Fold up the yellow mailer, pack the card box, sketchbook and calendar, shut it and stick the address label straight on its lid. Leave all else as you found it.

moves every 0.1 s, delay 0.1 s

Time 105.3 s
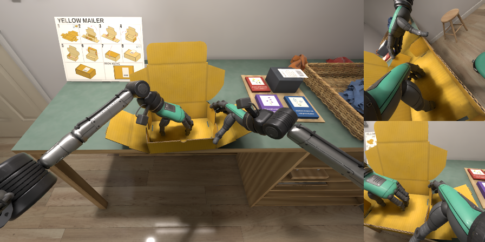C547 R527608345438579505505497600096t516471612i522624611m504626611r487622612l472618592e610576252 L494619347501600501400501494075t515499624i521410625m504409625r488407622l472406607e421578280 E500541

R500500501
R500500501499500500500
hold
R500501502i499499501
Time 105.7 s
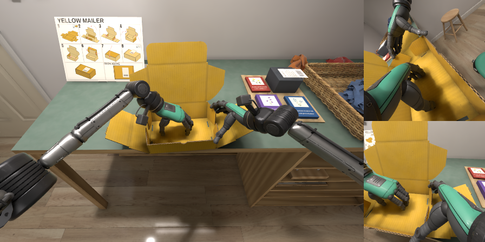C547 R527607344439579504505499600096t516471612i522624611m504626612r488621612l472618592e610576252 L494619347501600501400501494075t515499624i521410625m504409625r488407622l472406607e421578280 E500541

hold
Rt499501501
Rm500499500
Rl500499500
Ri499499501m501499501r500499501
hold
R500501502t500502501
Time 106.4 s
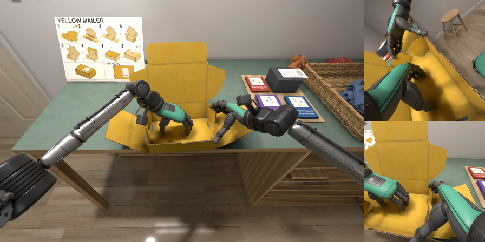C547 R527607344439579504505499600096t515471612i522624612m503626612r488621612l472615594e610576253 L494619347501600501400501494075t515499624i521410625m504409625r488407622l472406607e421578280 E500541

R500501503501501500500t500502502i499499501m500498501
R500501503e501498501
R500501503l499502498
R501501503t499503502i499498501m500498501r500499501l499502499
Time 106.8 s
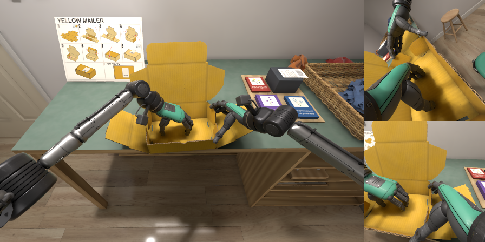C547 R527607345439579505506498600096t516471613i522623613m504625613r488620613l473614595e610576253 L494619347501600501400501494075t515499624i521410625m504409625r488407622l472406607e421578280 E500541

R501501503501500500500t499504502i499497501m501497502r500498502l499501499
R501501503t499504502r500497502
R501501503501501500500t499504502i500498501l500499501
R501502502502501500500t499504502m500498501
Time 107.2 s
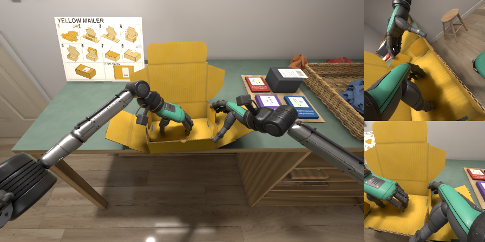C547 R527607346439579506506497600096t516473614i521620614m504622614r488619615l472615594e610575253 L494619347501600501400501494075t515499624i521410625m504409625r488407622l472406607e421578280 E500541

R500502502503500501500i500499501
R500503502504500501500t499504502m500498501r500499501l500499501
R500503501504500500500i499498501m501498501l500499501
R500503501504500500500t499504502i499498501m501498502r500498501
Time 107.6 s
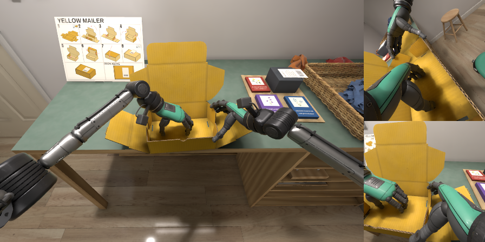C547 R527607346438578509506494600096t517475615i522619615m503621615r488618615l472614595e610576252 L494619347501600501400501494075t515499624i521410625m504409625r488407622l472406607e421578280 E500541

R500504502504500500500t499505503i499498502l500499501
R500503502t499506503i499497502m500498502l500499501
Rt498507503m500497502r500499501l500498501
Rt498504502i499499501m500498501r500499501
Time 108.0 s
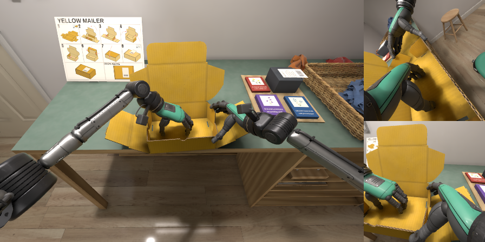C547 R527608346438578513506488599096t517477617i521617617m504620617r488616616l472613596e610577250 L494619347501600501400501494075t515499624i521410625m504409625r488407622l472406607e421578280 E500541

Rt498504502i500499501m500497501r500498502l500499501
Rt499505502i500498501m500497501l500499501
R500502500499500500500t499507503i499497502m500497502r500498501
R499503498498499500500t499508503i499496502m500497502r500498501l500498501
